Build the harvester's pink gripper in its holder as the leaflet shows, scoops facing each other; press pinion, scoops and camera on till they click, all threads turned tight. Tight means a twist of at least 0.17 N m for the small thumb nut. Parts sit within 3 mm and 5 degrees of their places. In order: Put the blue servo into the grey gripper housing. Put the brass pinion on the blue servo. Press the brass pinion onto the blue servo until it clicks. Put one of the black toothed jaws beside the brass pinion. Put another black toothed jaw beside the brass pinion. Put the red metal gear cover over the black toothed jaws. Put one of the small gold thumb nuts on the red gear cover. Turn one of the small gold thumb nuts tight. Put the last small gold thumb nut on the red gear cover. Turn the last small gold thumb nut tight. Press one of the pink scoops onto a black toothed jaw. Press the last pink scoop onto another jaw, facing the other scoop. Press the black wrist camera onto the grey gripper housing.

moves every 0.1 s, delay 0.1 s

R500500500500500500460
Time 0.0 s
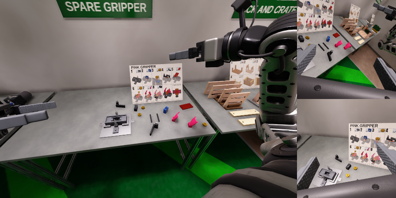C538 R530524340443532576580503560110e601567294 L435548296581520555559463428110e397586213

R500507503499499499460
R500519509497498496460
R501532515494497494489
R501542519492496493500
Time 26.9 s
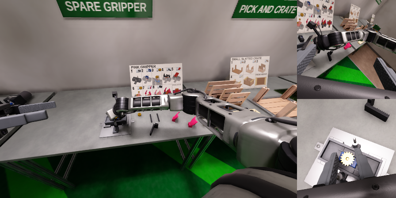C538 R449613353455577546572500570031e545561320 L435548296581520555559463428110e397586213

R547486493499490499500
R550492492499490499500
R551497492499489499500e553484492
R551499492499489498500
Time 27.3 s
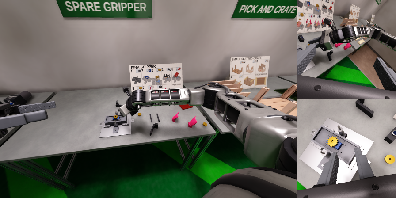C538 R467606350451578539562500578031e565556321 L435548296581520555559463428110e397586213

R551500492499489498500
R551501491499489499500
R551501491498489499500
R550503492498490498500
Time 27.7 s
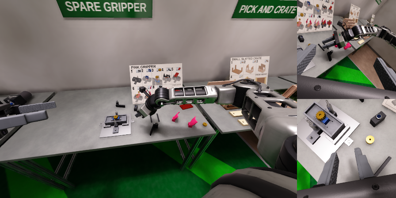C538 R489606346447579530549499587031e587549314 L435548296581520555559463428110e397586213

R547507492499490498500
R543512493499491499500
R531517495499493499500
R518521497500496499500
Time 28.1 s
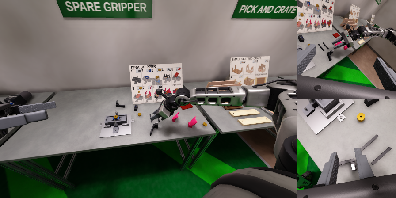C538 R509609343445581521536500593031e602544303 L435548296581520555559463428110e397586213

R507515499500498500500
R503506500
hold
hold
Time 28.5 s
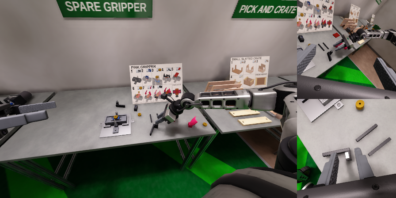C538 R513615342444581519532500595031e604544301 L435548296581520555559463428110e397586213

R497509500
R495518500
R495523500
R496522501
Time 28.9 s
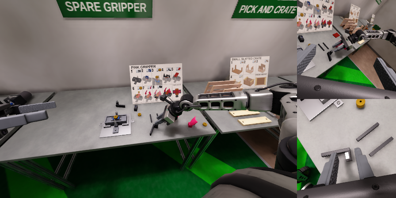C538 R513618342444581519532500595031e603546302 L435548296581520556559463428110e397586213

R498518500
R499513500
R500507500
hold
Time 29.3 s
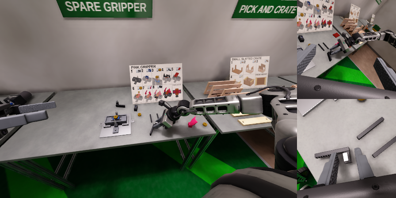C538 R511626342444581519532500595031e600549304 L435548296581520556559463428110e397586213

hold
R500500500500500499469
hold
hold
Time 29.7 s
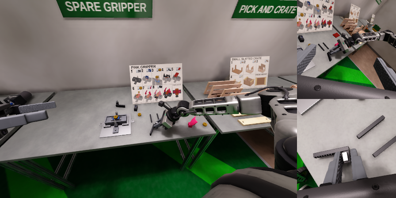C538 R511627342445581519532500595011e600550304 L435548296581520556559463428110e397586213

hold
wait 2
R500489500e503491500
R500476500
R500464500
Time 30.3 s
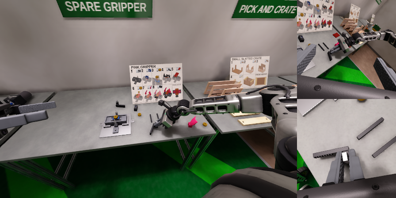C538 R511623342445581519532500595011e600548304 L435548296581520555559463428110e397586213

R500457499
R500452500
R500453500
R500460500
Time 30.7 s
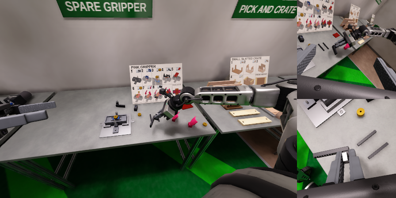C538 R512605342445581519532500595011e604542302 L435548296581520555559463428110e397586213

R499469500
R499483501
R500494500
hold
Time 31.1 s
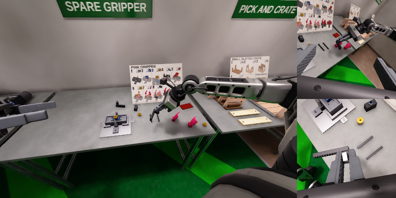C538 R511594342445581519532500595011e606539300 L435548296581520555559463428110e397586213

R500500500
hold
B500500507
B500500519
R499500500 B500500533
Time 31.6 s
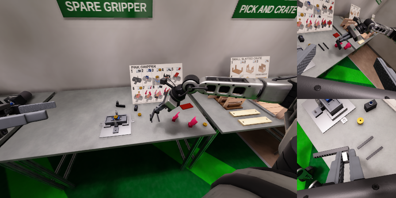C538 R511594342445581519532500595011e606539300 L435548296581520555559463428110e397586213

L499500499 B500500546
R499500500 B500500557
R499500500 B500500565
R499500500 L499500500 B500500571
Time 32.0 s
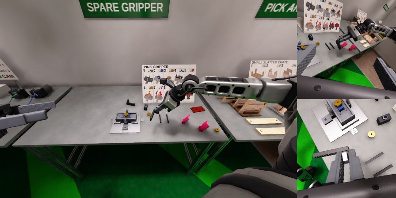C538 R511594342445581519532500595011e606539300 L435548295581520556559463428110e397586213

B500500575
B500500577
B500500575
B500500571
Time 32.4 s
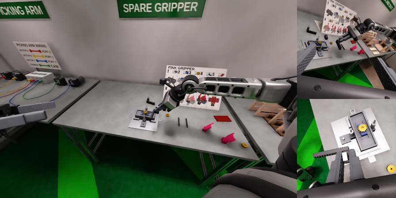C538 R511594342445581519532500595011e605540300 L434548295581520556559463428110e397586213

B500500565
B500500556
L501500500 B500500545
B500500532
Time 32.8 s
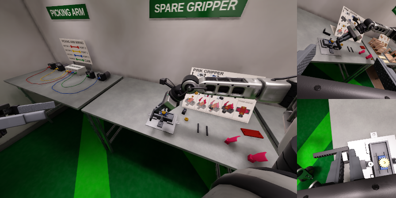C538 R511594342445581519532500595011e606540300 L434548295581520556559463428110e397586213

R501500500 B500500519
R501500500500500501500 B502500507
R502500500 L501500501 B509500500
B521500499
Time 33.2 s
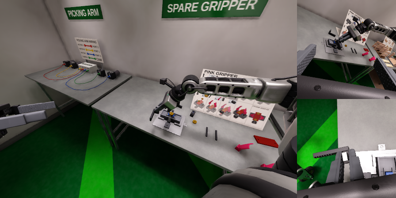C538 R511594343445581519532500595011e606539300 L435548295581520556559463428110e397586213

B534500500
B546500501
B554500501
B560500501
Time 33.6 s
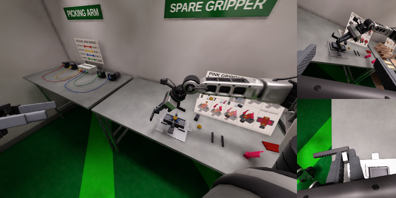C538 R511594343444581519532500595011e606539300 L435548296581520556559463428110e397586213

B564500501
B565500501
B563500501
B559500500
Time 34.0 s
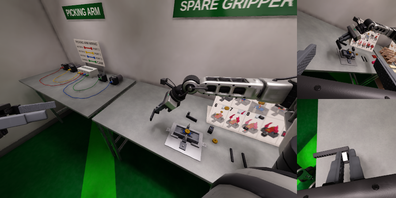C538 R512594342444581519532500595011e606539300 L435548296581520556559463428110e397586213

B552500500
B543500500
B532500501
B519500501
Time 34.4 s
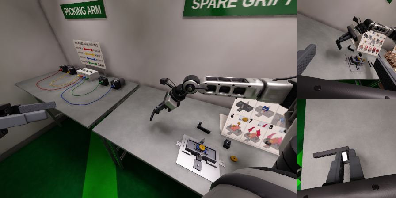C538 R512594342444581519532500595011e606539299 L435548296581521555559462428110e397586213

B507500499
B500500495
B499500487
R500500500 B500500478
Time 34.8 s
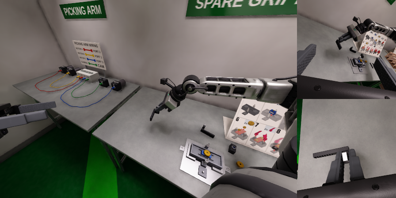C538 R512594342444581519532500595011e606539300 L435548296581520555559463428110e397586213

B501500469
R501500500 B501500461
R501500500500501500500 L501500500 B500500453
R501500500 B500500446
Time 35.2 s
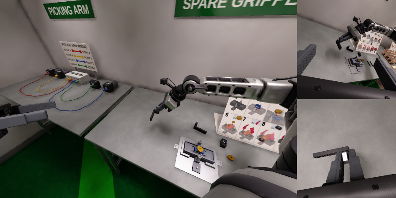C538 R512594342444581519532500595011e606539300 L435548296581520555559463428110e397586213

B500500439
B501500433
B500500428
B500500424
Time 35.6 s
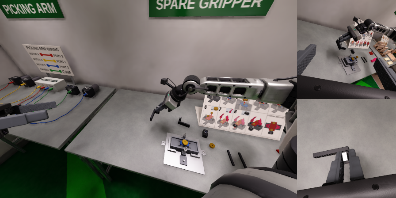C538 R512594342445581519533500594011e606539300 L435548296581520555559463428110e397586213

L501500500 B500500421
R501500500 B500500418
B500500416
B500500416
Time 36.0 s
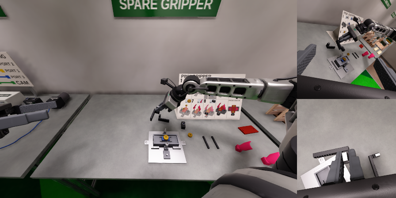C538 R512594342444581519533500594011e606539299 L435548296581520555559463428110e397586213

B500500417
B500500418
B500500420
B500500424
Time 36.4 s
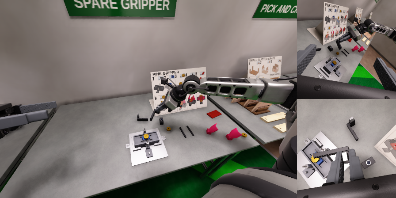C538 R512594342444581519533500594011e606539299 L435548296581520555559463428110e397586213

B500500428
B500500433
B500500439
R499500500 B500500446
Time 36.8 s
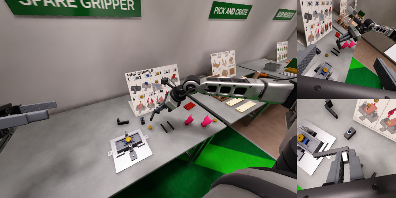C538 R512594342444581519533500594011e606539299 L435548296581520555559463428110e397586213

B500500453
L499500500 B500500460
B500500468
L499500499 B500500477
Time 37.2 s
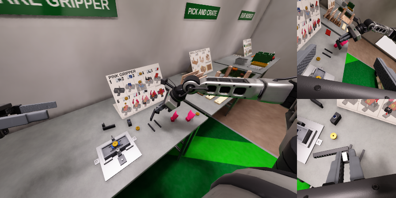C538 R512594342444581519533500594011e606539300 L435548296581520555559463428110e397586213

R499500500 B500500486
L499500499
R499500500
hold
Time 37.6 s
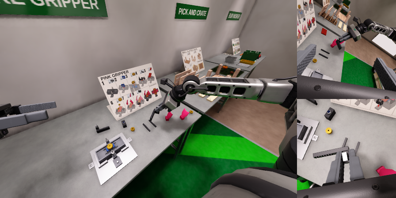C538 R512594342444581519533500594011e606539300 L435548296581520555559463428110e397586213

hold
R499498499
R493489496500502500500
R484481491500505500500
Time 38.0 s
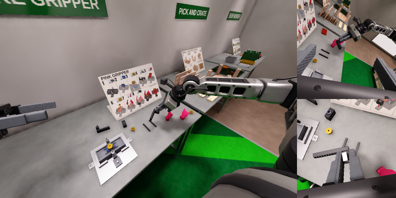C538 R511594342445581519533500594011e606539300 L435548296581520556559463428110e397586213

R471486483500510500500
R460497476500513500500
R455505474500514500500
R455510474500515500500
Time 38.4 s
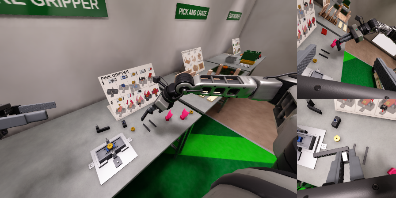C538 R500589336448581526545500589011e599541306 L435548296581520556559463428110e397586213

R455513473500515500500e445518531
R456514473500515501500e439519526
R457515474500514501500
R459518475500514500500
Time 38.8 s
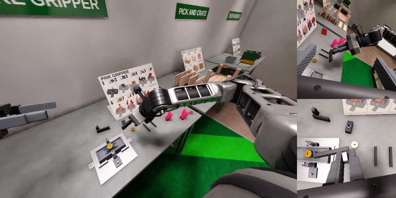C538 R481594324454581537563500578011e577548319 L435548296581521556559463428110e397586213

R463522477500513500500
R468525480500511500500
R480527487500506500500
R492526494e488513495
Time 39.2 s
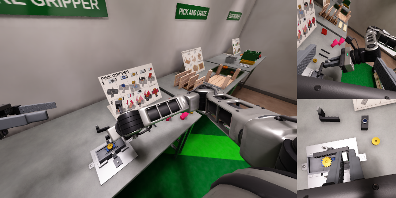C538 R465603315462581545576500565011e551559321 L435548296581520556559463428110e397586213

R499517498e499506498
Re500500500
R500500500
hold
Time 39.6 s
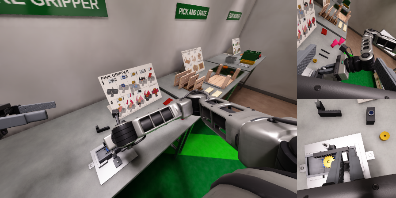C538 R463610313463581546577500564011e548563320 L435548296581520555559463428110e397586213

R500500501500501500500
R499502501
R499505501
R499507500
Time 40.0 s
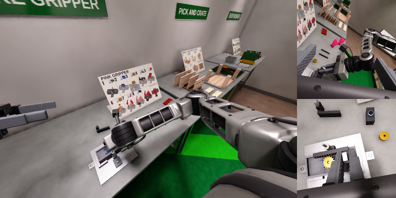C538 R463611313463581546578500563011e548563320 L435548296581520556559463428110e397586213

R500506500
R500504500
hold
hold
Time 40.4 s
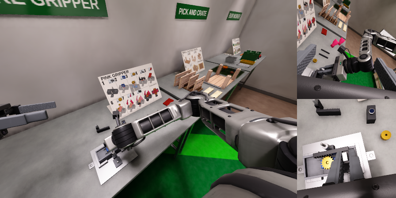C538 R463613313463581546578500563011e548564319 L435548296581520556559463428110e397586213

hold
R500506500
R500511499
R500512499
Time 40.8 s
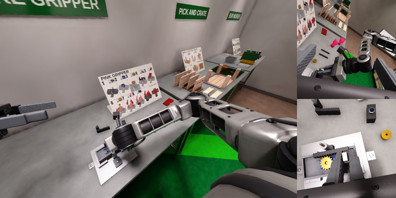C538 R463615313463581546578500563011e548564319 L435548296581520556559463428110e397586213

R500509500
R500505500
hold
hold
R501502500499501500510
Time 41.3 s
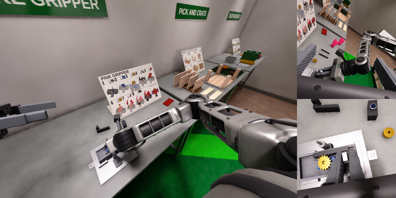C538 R463618313463581546578500563011e548566318 L435548296581520556559463428110e397586213

R501502500499501500509
R500501500500500500500
hold
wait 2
L496505498498498502500
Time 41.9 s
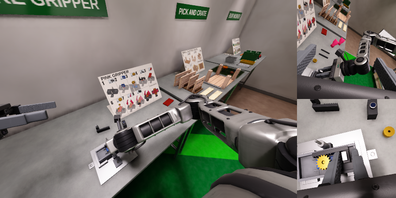C538 R463618313463581546578500563020e548566318 L435548296581520555559463428110e397586213

L491510497497495504500
L485516495495491507500
L481521493493489509500
L479524492491488510500
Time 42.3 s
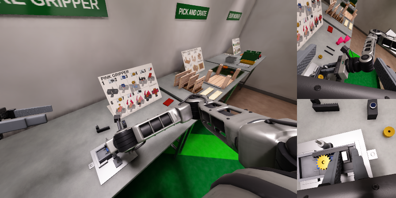C538 R463618313463581546578500563020e548566318 L431552294575527560566463434110e395585208

R500498500 L479525491491488510500
R500487500 L478524491492488510500
R500474501500501500512 L478524491492488510500
R498467503500504500500 L478524491492487510500
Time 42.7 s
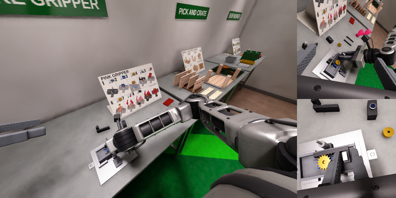C538 R463616313463581546578500563020e548566319 L422562291558545568581467452110e393582197

R494468507500507500500 L478524491491487510500e499494481
R480481514500509500500 L477524490491488510500
R466497522500510499500 L477524490491488510500
R458504525500508500500 L477524490492488510500
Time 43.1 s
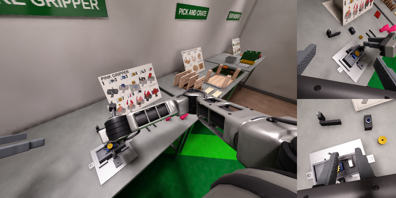C538 R459604317467581549583500555032e542561320 L412572287538561570593475472110e392579188

R456503526500506500500 L478523490492488510500
R456502526500505500500 L478523490492487510500
R456504525500504501500 L477522489491487510500
R458509523500503501500 L478521489492488509500
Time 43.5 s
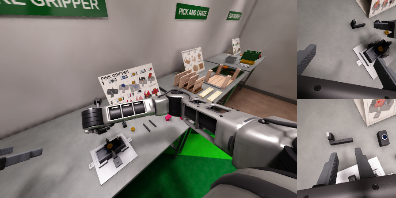C538 R441606327473581552589500546032e525561316 L403582282515573567599487492110e392576182

R462513521501503501500 L481519490493490508500
R473518515 L487514493495493506500
R486521509501501500500 L492508496497496504500
R495515504 L497503498498498502500
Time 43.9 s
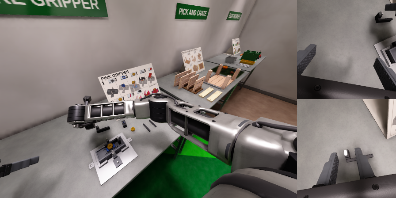C538 R425611336475581553591500542032e511560309 L395590278497580560600498508110e392575179

R498506501
L500500500
hold
R500501501
R500508502
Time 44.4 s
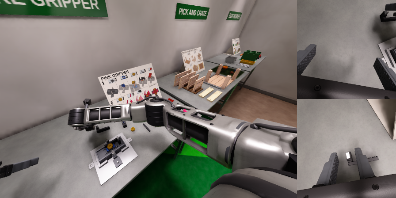C538 R424615337476581553591500542032e509562307 L394591278494581558600500510110e391574179

R499515503
R499520503
R499521502e496502496
R499518501e496499497
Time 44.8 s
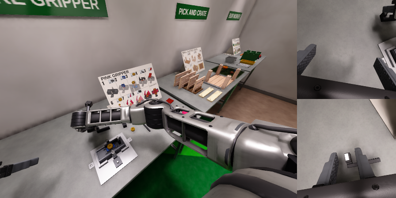C538 R424620338476581553591500542032e508564305 L394591278494581558600500510110e391574179

R499512501e498498498
R500507500
hold
hold
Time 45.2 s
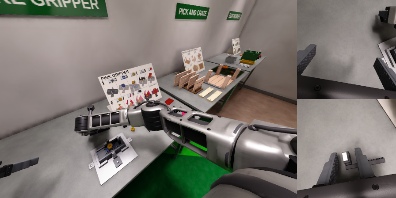C538 R423626338476581553591500542032e507563304 L394591278494581559600500510110e391574179

R500500499500499500468
hold
hold
hold
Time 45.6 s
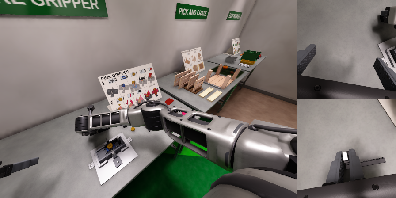C538 R423626338475581553590500543011e507563304 L394591278494581558600500510110e391574179

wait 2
R500484500
R499468497
R495458489500497500500
R493459478500494500500
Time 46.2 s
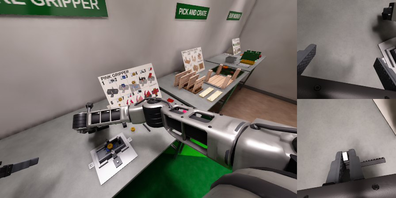C538 R423619338475581553590500543011e508560306 L394591278494581558600500510110e391574179

R497467466500492500500
R506478458500491500500
R518486456500492500500
R528490459499493500500
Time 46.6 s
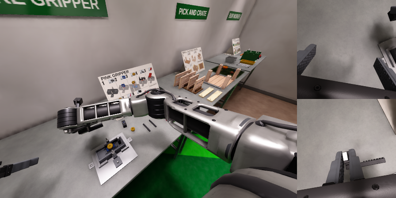C538 R423605324469581550585500552011e510555310 L394591278494581559600500510110e391574179

R534493461499494499500
R536496463500495499500
R535503465500496499500
R532511470500496500500
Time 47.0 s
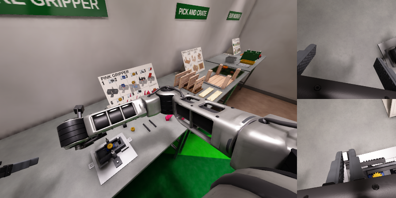C538 R436601307464581547580500560011e519556315 L394591278494581559600500510110e391574179

R520519481
R508523492
R501516498
hold
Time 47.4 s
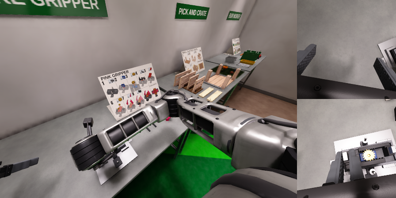C538 R445608299463580546578500563011e524561316 L394591278494581558600500510110e391574179

hold
R500500500
R500501500
R500503500
R500505500
